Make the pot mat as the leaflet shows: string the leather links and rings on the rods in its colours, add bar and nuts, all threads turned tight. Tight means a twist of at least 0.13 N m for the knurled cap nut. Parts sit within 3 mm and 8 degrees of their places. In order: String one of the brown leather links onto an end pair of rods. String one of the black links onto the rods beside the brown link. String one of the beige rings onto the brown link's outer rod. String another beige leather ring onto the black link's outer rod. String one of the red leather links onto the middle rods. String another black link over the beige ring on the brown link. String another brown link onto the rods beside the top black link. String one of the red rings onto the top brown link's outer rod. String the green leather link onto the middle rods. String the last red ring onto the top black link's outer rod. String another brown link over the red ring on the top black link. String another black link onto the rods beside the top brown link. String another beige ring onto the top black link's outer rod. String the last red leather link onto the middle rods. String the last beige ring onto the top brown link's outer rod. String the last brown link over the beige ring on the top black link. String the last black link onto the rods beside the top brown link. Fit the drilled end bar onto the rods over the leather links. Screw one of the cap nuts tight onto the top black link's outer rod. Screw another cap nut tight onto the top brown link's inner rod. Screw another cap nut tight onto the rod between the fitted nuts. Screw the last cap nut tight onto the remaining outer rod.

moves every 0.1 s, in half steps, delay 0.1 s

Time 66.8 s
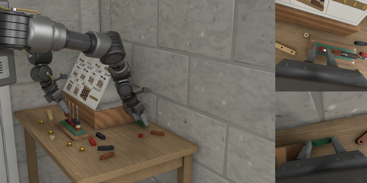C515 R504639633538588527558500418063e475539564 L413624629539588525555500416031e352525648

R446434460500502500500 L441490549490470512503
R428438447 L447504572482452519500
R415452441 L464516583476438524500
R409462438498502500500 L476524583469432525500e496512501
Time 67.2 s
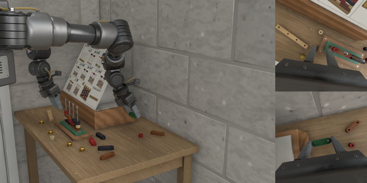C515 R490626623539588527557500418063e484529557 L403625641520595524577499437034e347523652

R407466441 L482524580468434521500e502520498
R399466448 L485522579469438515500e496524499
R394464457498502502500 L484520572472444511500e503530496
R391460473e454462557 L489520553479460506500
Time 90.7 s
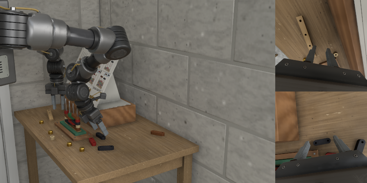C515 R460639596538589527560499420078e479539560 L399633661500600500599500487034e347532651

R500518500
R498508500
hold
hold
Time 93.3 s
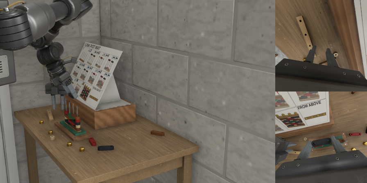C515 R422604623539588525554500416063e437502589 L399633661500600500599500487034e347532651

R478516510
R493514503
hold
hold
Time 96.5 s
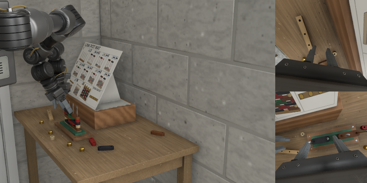C515 R418621623539588525555500416075e432519592 L401631660501600503599500487034e348531651

R509482410500506500503 L570486461525500498500
R531490402500508500500e517480495 L574496460527500496500
R549498401500510498500e515476494 L556510469523500498500
R555502402500510498500e519486493 L529522485514500498500
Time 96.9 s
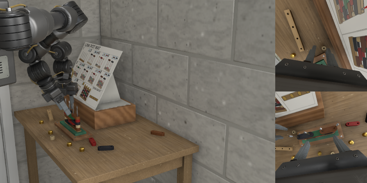C515 R423618603541588524551501414078e435514590 L415629652503598521599500487034e361530641

R555504404498512500500 L507524495508500499500
R559502405498512500500
R569514416498512500500
R585528441498512500500
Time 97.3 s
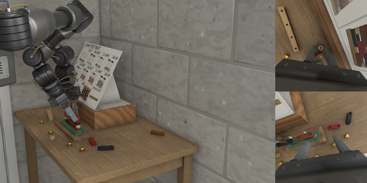C515 R435619584542588521544500410078e444515588 L416633652503597524599500487034e363533639

R591542467498510500500
R584552484500508500500
R562550492500506500500
R537540498500504500500
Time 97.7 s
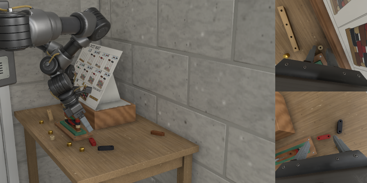C515 R451629580543588518538500408078e461523579 L416633652503597524599500487034e363533639

R514526500500502500500
hold
R500502500
hold
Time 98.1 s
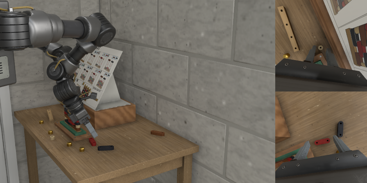C515 R453632580544588517537500407078e463526577 L416632652503597524599500487034e363533639

hold
L500516500
L500532500
L498542500
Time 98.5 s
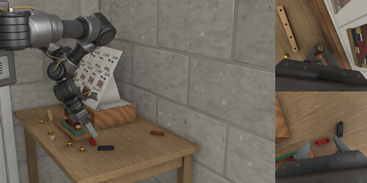C515 R453632580544588517537500407078e463526577 L416636652503597524599500487034e363535638

L500540502
L500532502
L500522498500500498475
hold
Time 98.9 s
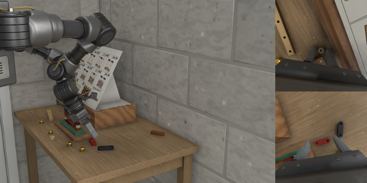C515 R453632580543588517537500407078e463526577 L416642652503597524599500487029e364540636

L498504500500500500500
hold
L500496500
L500482498500502500500
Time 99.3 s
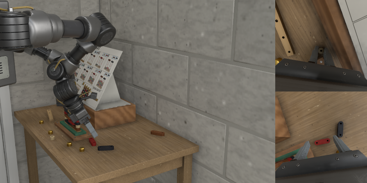C515 R453632580544588517537500407078e463526577 L416642652503597524599500487019e364541636

L501462496500508500500
L500434486500524500500e492438523
L504410474498542500500
L509400461498556502500
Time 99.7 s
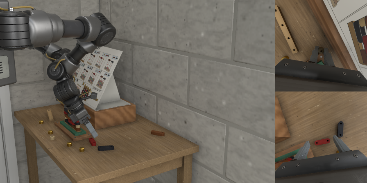C515 R453632580543588517537500407078e463526577 L417630649507597523596500472019e361529641

L510400451498566502500
L507404446500570502500
L500410443500568500500
L492428438500560500500
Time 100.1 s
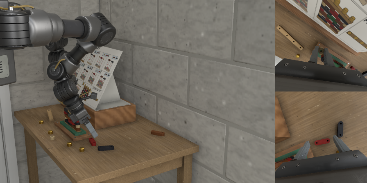C515 R453632580543588517537500407078e463526577 L418611639516597518573500431019e357512645

L486450439500546500500
L490482454498530500500
L494506475498516500500
L497514491
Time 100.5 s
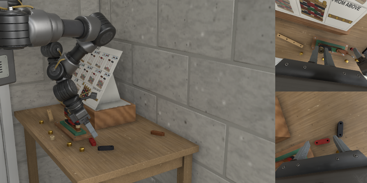C515 R453632580544588517537500407078e463526577 L416605630520597514555500417019e355506645

hold
hold
hold
L500504498
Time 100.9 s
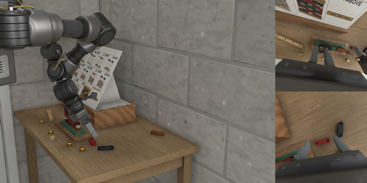C515 R453632580544588517537500407078e463526577 L416606629521597513554500416019e355508646

L500508500
L500514500
L500516502
L500512500
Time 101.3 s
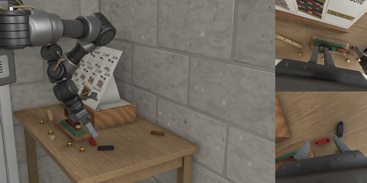C515 R453632580543588517537500407078e463526577 L416609630520597513554500416019e356509646

hold
hold
hold
R498516500 L500510500
R498532500 L500522500e507508495
